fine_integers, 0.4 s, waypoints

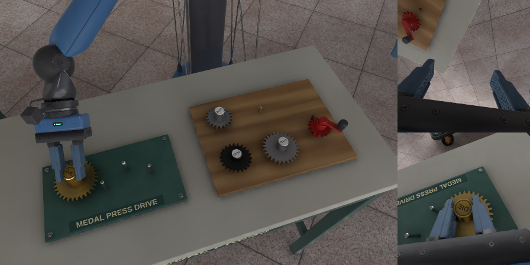R 574 -555 63, 74 -18 -65, -24 -97 -1, 29. L 606 179 216, 14 -1 -99, -25 97 -5, 94. Camera 908 -384 637, -50 17 -85, 33 94 -1
57397,-55497,6277,27445,-3402,12724,2931,60588,17902,21623,-3906,29764,-429,9400

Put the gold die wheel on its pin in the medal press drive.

57336,-55476,4911,27426,-3407,12747,0,60527,17917,21637,-3800,29817,-428,9400
